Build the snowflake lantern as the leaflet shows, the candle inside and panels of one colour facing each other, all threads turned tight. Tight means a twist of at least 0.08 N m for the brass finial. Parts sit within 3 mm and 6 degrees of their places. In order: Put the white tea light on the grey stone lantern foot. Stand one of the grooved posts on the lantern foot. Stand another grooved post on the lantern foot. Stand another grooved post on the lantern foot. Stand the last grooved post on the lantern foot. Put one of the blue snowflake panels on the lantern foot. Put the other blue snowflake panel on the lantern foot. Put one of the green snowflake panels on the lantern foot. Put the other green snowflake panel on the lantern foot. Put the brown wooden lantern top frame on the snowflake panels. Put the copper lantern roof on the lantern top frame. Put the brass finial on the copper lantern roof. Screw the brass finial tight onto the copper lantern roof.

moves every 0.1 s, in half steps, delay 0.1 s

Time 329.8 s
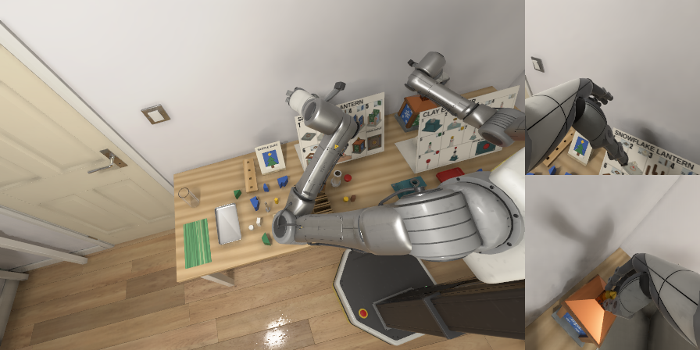C559 R661719472500600500591500543017t516532634i526565635m506567635r489547560e677681382 L518649407535572559579511439104t509510633i525388635m506387635r489387631e495679304

Rt500507498i499496499m500497499
Rt500499500i500501500m500501500
R501500498
Ri500501500m500501500
Rt500500499i500501500m500501500
Rt500498500i500503500m500503500
Rt499494500i500508500m500506500r500498503
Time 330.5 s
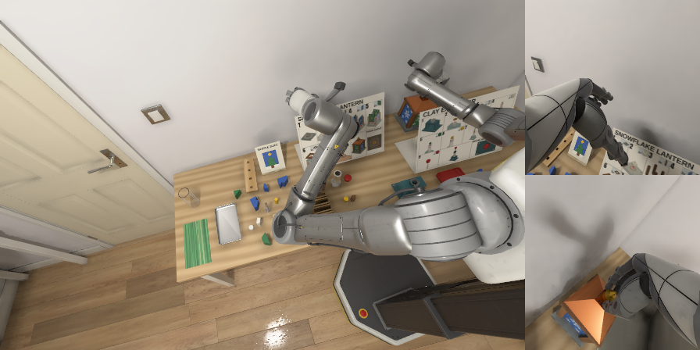C559 R661719472500600500591500542021t515531634i526567636m506568635r489547560e677681382 L518649407535572559579511439104t509510633i525388635m507387635r489387631e495679304

Rt498491500i499513499m500510500r500499505
Rt499493500i499509500m501508500r500499506
Rr500499506
Rr500499505
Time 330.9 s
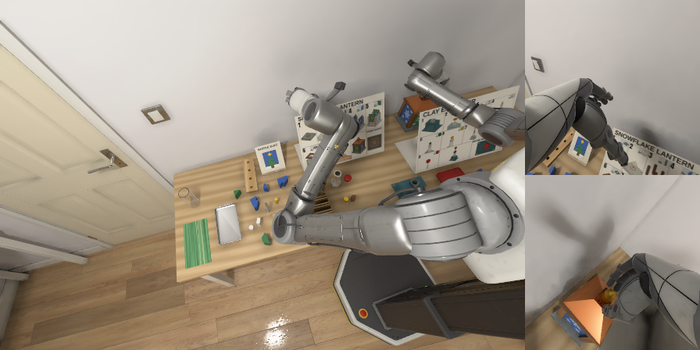C559 R661719472500600500591500542038t514523634i526579635m506577635r489545565e677681382 L518649407535572559579511439104t509510633i525388635m507387635r489387631e495679304

Rr500498504
Rt500501500
hold
Rr500500501
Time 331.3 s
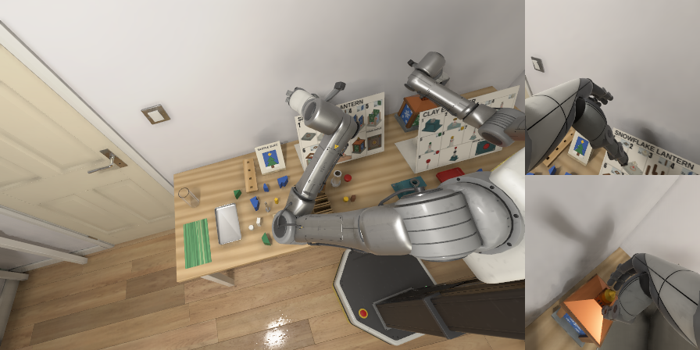C559 R661719472500600500591500542040t514523634i525579636m507579635r489543571e677681382 L518649407535572559579511439104t509510633i525388635m506387635r489387631e495679304

hold
R501498498500498500500t500501500i500498500m500499500
R501498498500484500500t501504500i500495500m500496500
R501498498500468500500t500506499i500496499m500497499r500500499
R502498496500450500500t500500501i500499500m500500501r500501500
R504498497500440500500t500499500i500499500m500501500r500501500
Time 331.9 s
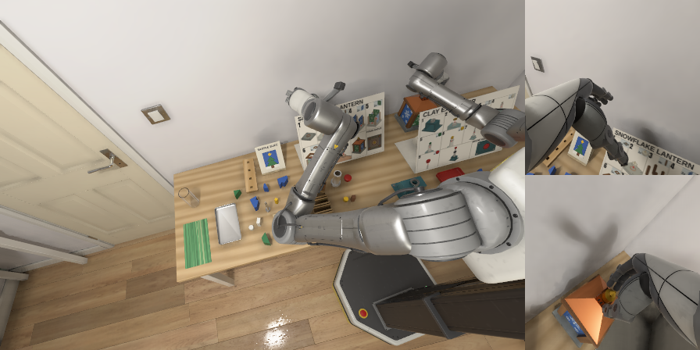C559 R661719472500600500585500553033t515526634i525575635m507576635r489543571e680682380 L518649407536572559579511439104t509510633i525388635m506387635r489387631e495679304

R504498497502444501500t500507499i500496500m500497500r500500499
R501498498502458501500t500501500i500499500m500499500r500499500e550494489
R501498498499476502500t500504500i500499500m500498500
R500496500t499497501i500502501m500500501r500500501
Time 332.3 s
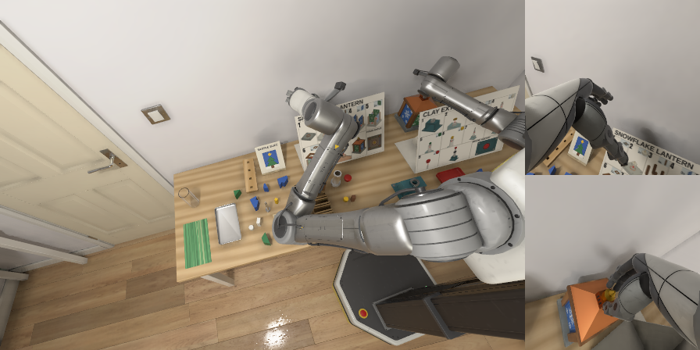C559 R661719472501600500559499581027t515530633i525573635m507574635r489544571e692682376 L518649407535572559579511439104t509510633i525388635m506387635r489387631e495679304

Ri500501500
R501496498502500501500
Rt500502500i500497500m500498500
Rt501506500i500495500m500494500
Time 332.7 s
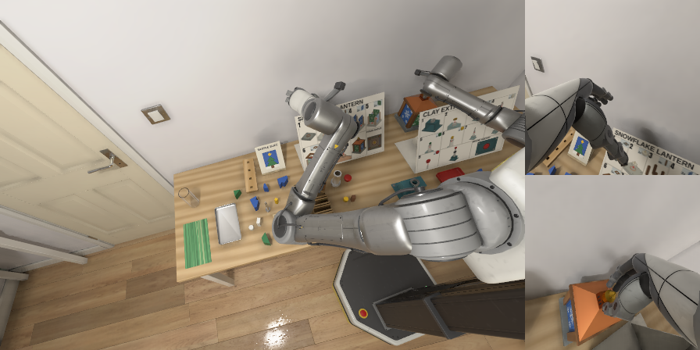C559 R661719472500600500556500583031t515527634i525574635m507575636r489543571e694682376 L518649407535572559579511439104t509510633i525388635m507387635r489387631e495679304

Ri500495500
Rt501505500i500494500m500494500
Rt500499500i500495500m500494500
Ri500497500m500494500
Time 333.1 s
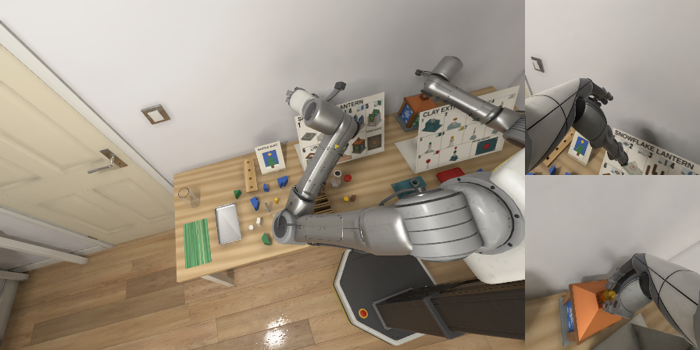C559 R661719472500600500556500583021t515532635i526569636m507569636r489544572e694682376 L518649407535572559579511439104t509510633i525388635m507387635r489387631e495679304

Rt501508498i500497499m500497498
Rt502522494i499493497m500494496r500500497
Rt503527491i498490496m499492495
Rt502524492m499491496r500500497
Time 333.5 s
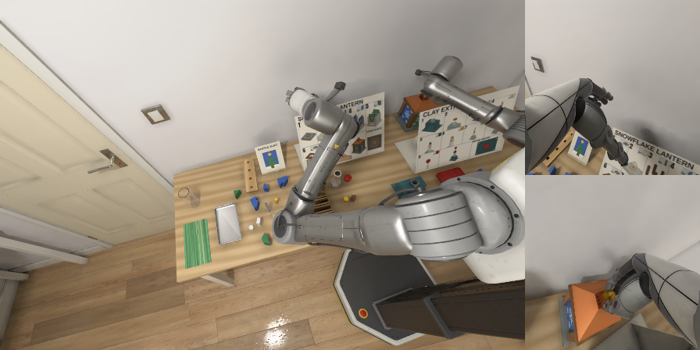C559 R661719472500600500556500583018t516532634i526567635m507566635r489544571e694682376 L518649407535572559579511439104t509510633i525388635m507387635r489387631e495679304

Rt502522493i498488497m499490496r500500497
R501498498t502522493i498488496m500490496r500500497
R501500498500502500500t502522492r500500497
R501500498500514500500t502523492i498488496r500501497
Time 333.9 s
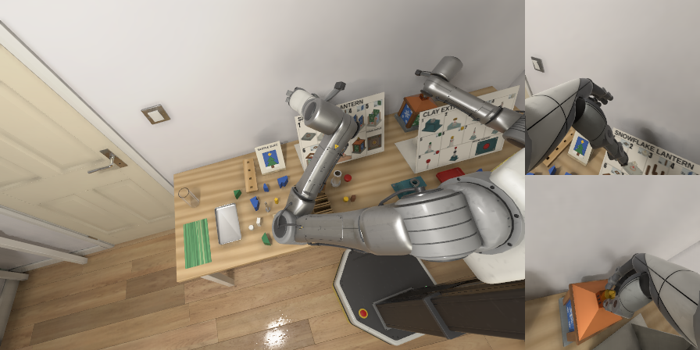C559 R661719472500600500556500583016t516534634i526567635m506565635r489544566e694682376 L518649407535572559579511439104t509510633i525388635m507387635r489387631e495679304

R501498498500528500500t502524491i498488496r500501497
R499498497500534500500t502526490i498487495m500489495r500501497
R498498499500536500500t503528489i497486495r500501497
R499500497500536500500t503530488i497485495m499487494
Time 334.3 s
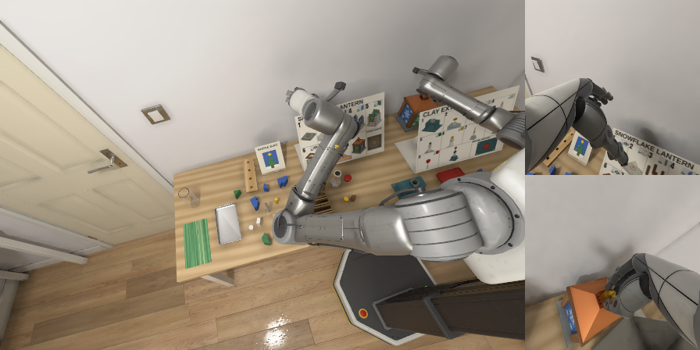C559 R661719472500600500569500573016t516534634i527566635m507566635r489545563e689683377 L518649407535572559579511439104t509510633i525388635m506387635r489387631e495679304

R501500498500536500500t503531488m499486494r500501498
R501498498498536499500t503530488r500501499
R501498498499534497500t503531487
R499498497501522498500t503531487i496487495m499485493
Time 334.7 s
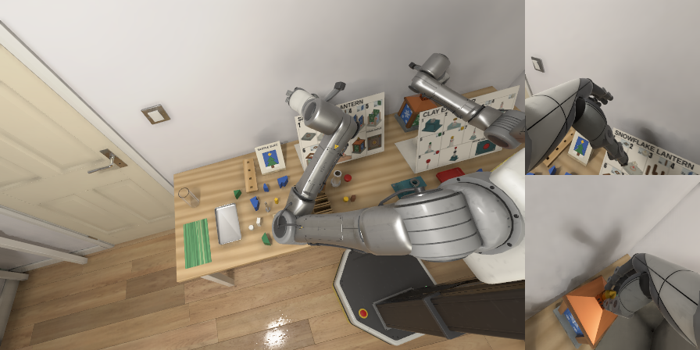C559 R661719472500600500587500550015t516534634i527564635m507567635r489546560e678681381 L518649407535572559579511439104t509510633i525388635m506387635r489387631e495679304

Rt503531487
Rt503531487
Rt503531488
Rt502524492i497490497m499488495
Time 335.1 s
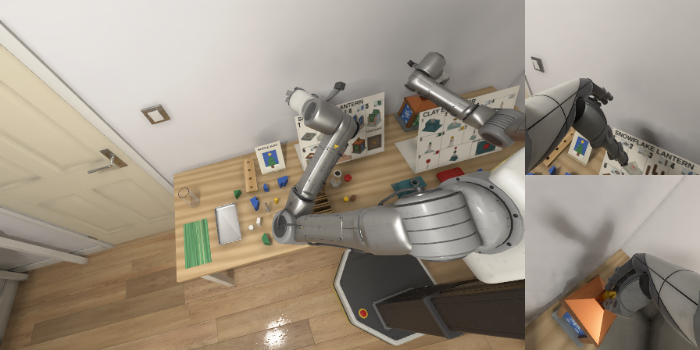C559 R661719472501600500590499545016t516534634i526565635m508567635r489546560e677681381 L518649407535572559579511439104t509510633i525388635m507387635r489387631e495679304

Rt501508498i499496499m499496499
Rt500499500i501500500m500501500
Ri500501500
R501500498m500501500
Rt500500499i499501500m500501500
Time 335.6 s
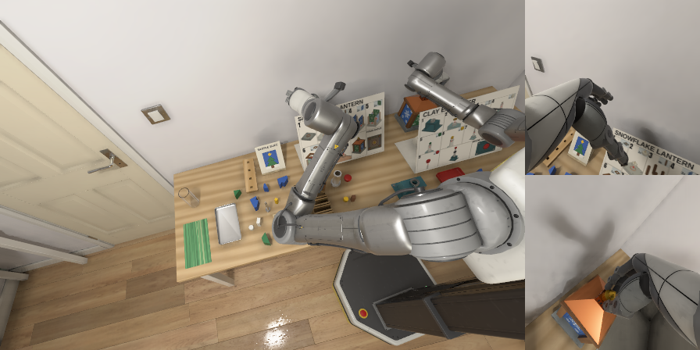C559 R661719472501600500590499544020t515531635i527567636m508568636r489546560e677681381 L518649407535572559579511439104t509510633i525388635m506387635r489387631e495679304

Rt500498500i500503500m500503500
Rt499495499i500507499m500506499r500499503
Rt499491500i500510500m500508500r500498506
Ri499509500m500508500r500497507
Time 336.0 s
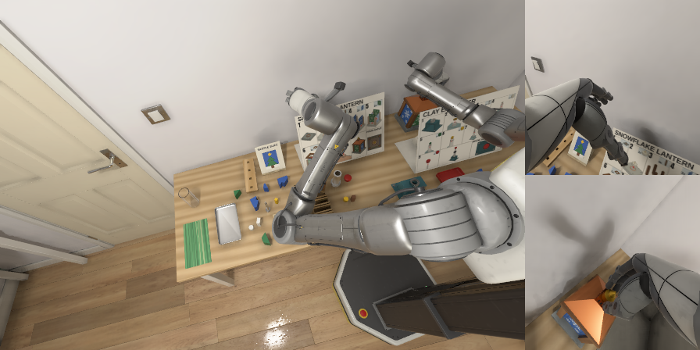C559 R661719472500600500590500544031t515527634i526574635m507574635r489545563e677681381 L518649407535572559579511439104t509510633i525388635m506387635r489387631e495679304

Rt499496500r500498507
Rm499502500r500499505
hold
hold
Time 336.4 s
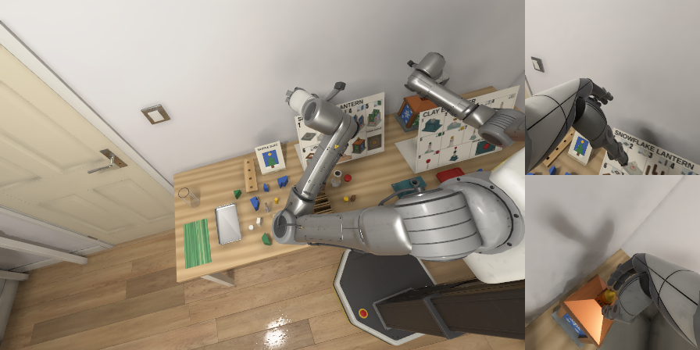C559 R661719472500600500590500544040t514523634i526579635m507579636r489543570e677681381 L518649407535572559579511439104t509510633i525388635m506387635r489387631e495679304

Rr500500501
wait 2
R501474498
R502446496
R503428495502496501500e512486515
R503422490504492500500e521488511
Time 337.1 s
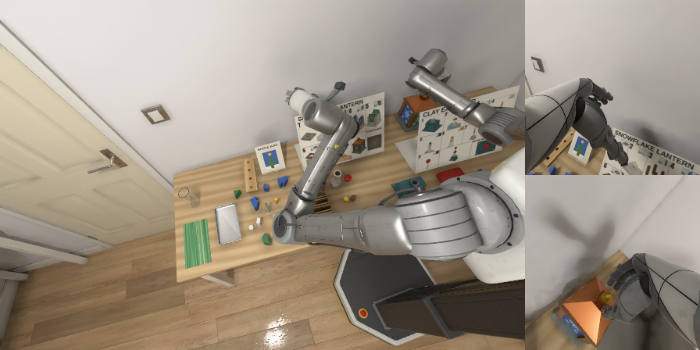C559 R661714472500600500590499544040t514522634i526579635m506579636r489543571e677681382 L518649407535572559579511439104t509510633i525388635m506387635r489387631e495679304

R505424480511482501500
R506430474515474501500
R508436470518468500500
R508440470518468500500
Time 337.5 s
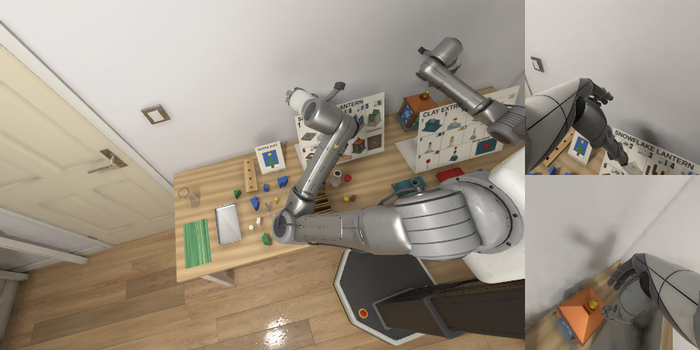C559 R661698469499600508584496555040t514522634i526579635m506579636r489543571e685681381 L518649407536572559579511439104t509510633i525388635m506387635r489387631e495679304

R508442470518468500500
R507446472518470500500e556498477
R506456479513478500500
R505468485509484500500
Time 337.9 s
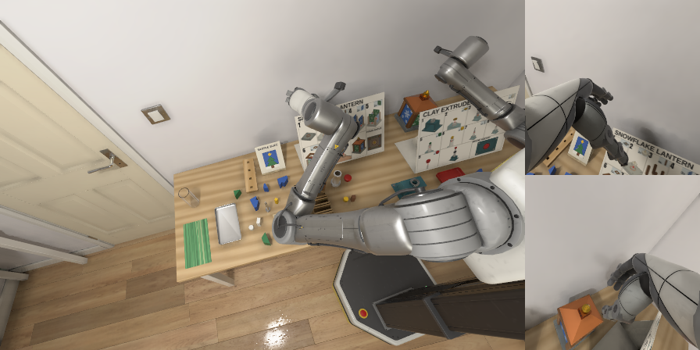C559 R663685463496597523567486573040t514522634i526579635m506579636r489543571e699682374 L518649407536572559579511439104t509510633i525388635m506387635r489387631e495679304

R503484490
R500494496502498501500
hold
hold
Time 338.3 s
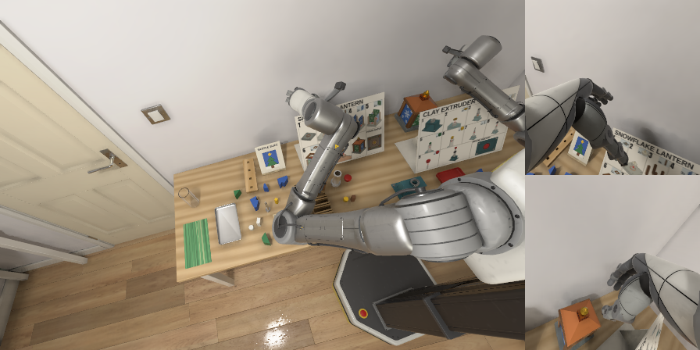C559 R663682462495597525563484576040t514522634i526579635m506579636r489543571e701682373 L518649407535572559579511439104t509510633i525388635m506387635r489387631e495679304

hold
hold
hold
hold
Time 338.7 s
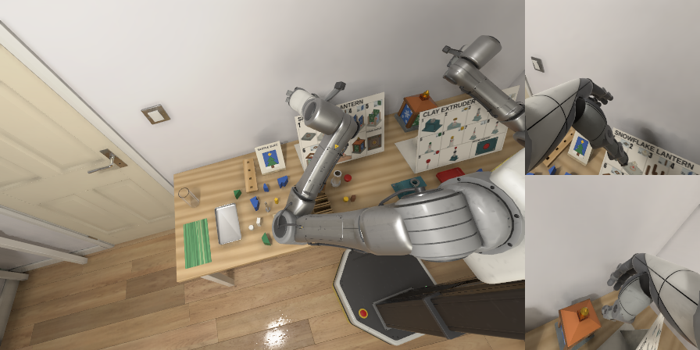C559 R663682462495597525564484576040t514522634i526579635m506579636r489543571e701682373 L518649407535572559579511439104t509510633i525388635m507387635r489387631e495679304

hold
hold
hold
hold
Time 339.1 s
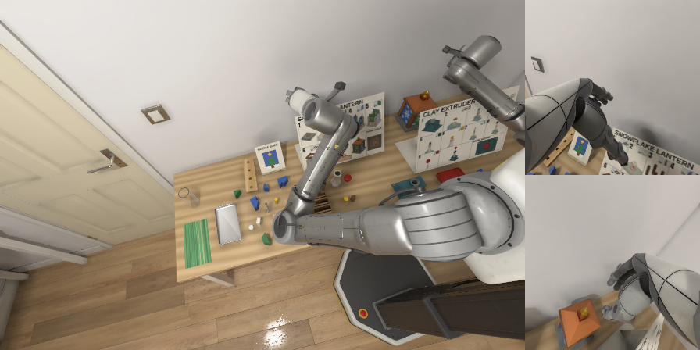C559 R663682462495597525564484576040t514522634i526579635m506579636r489543571e701682373 L518649407535572559579511439104t509510633i525388635m507387635r489387631e495679304

done
